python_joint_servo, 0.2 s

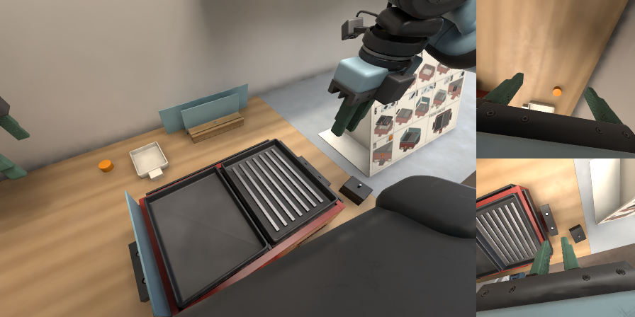R joints 128 73 -71 129 110 -109 -120, 359 -327 193, 1 0 -100, 0 -100 0, 21. L joints 130 36 -91 77 98 -98 -41, 599 250 152, 0 0 -100, 99 14 0, 110. Torso joints 380. Base. Head -25 50. Camera 194 -32 428, 58 -27 -77, -42 -91 0
right.servo_j([2.235, 1.274, -1.241, 2.256, 1.919, -1.905, -2.093])
right.gripper.move(0.021)
left.servo_j([2.273, 0.635, -1.593, 1.340, 1.703, -1.703, -0.718])
left.gripper.move(0.110)
torso.move(0.380)
base.move(0.000, 0.000, 0.000)
head.move(-0.435, 0.876)

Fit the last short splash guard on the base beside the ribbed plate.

right.servo_j([2.234, 1.275, -1.241, 2.256, 1.919, -1.905, -2.093])
left.servo_j([2.273, 0.636, -1.593, 1.342, 1.703, -1.703, -0.716])
base.move(0.001, -0.033, -0.028)
head.move(-0.433, 0.876)
